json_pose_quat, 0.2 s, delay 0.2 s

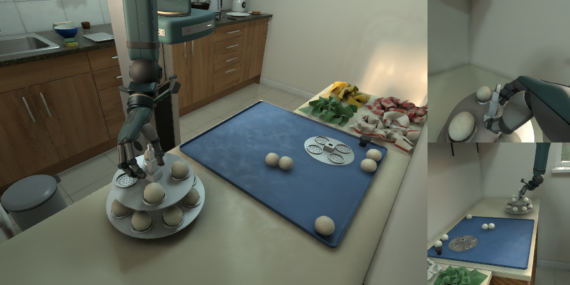R 371 -484 120, 53 -10 -85, -7 -100 7, 43, tips 15 18 125, 21 76 125, 4 76 125. Base. Camera 701 -770 494, -40 70 -59, 85 52 3
{"arm": {"position": [0.371, -0.484, 0.120], "rotation": [0.043, 0.960, -0.023, 0.275], "gripper": 0.043, "thumb": [0.015, 0.018, 0.125], "index": [0.021, 0.076, 0.125], "middle": [0.004, 0.076, 0.125]}, "base": [0.000, 0.000, 0.000]}

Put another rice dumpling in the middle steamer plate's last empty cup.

{"arm": {"position": [0.336, -0.470, 0.184], "rotation": [0.050, 0.959, -0.044, 0.274], "gripper": 0.048, "thumb": [0.015, 0.015, 0.125], "index": [0.021, 0.078, 0.125], "middle": [0.004, 0.079, 0.125]}}
